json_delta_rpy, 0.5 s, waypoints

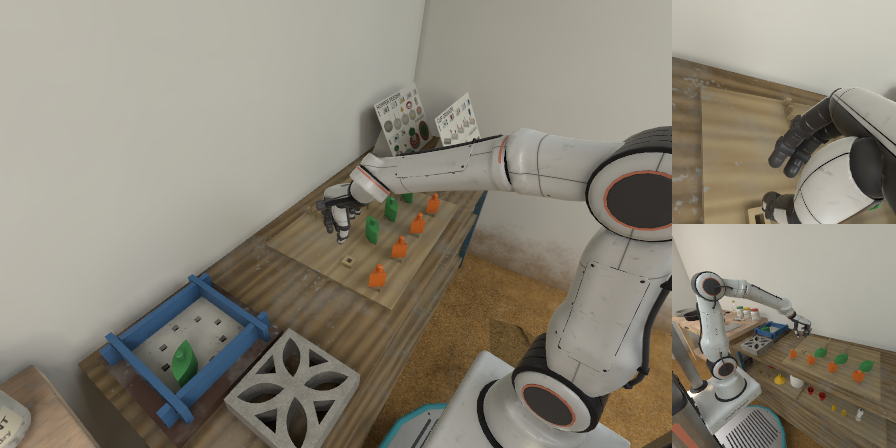R 630 -81 144, 4 -1 -100, 89 -45 4, 28, tips 21 42 176, 34 91 178, 9 91 178, -14 57 94, -30 56 85. Base. Camera 165 440 736, 52 -58 -63, -74 -67 1

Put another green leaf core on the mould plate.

{"arm": {"position": {"x": -4.5, "y": -157.1, "z": -11.6}, "rotation": {"roll": -1.7, "pitch": -0.9, "yaw": -24.4}, "thumb": {"thumb_x": 0.0, "thumb_y": -0.6, "thumb_z": 0.0}, "index": {"index_x": 0.1, "index_y": 0.5, "index_z": 0.0}, "middle": {"middle_x": 0.0, "middle_y": -0.2, "middle_z": -0.1}, "little": {"little_x": 0.3, "little_y": 0.1, "little_z": 0.0}}}
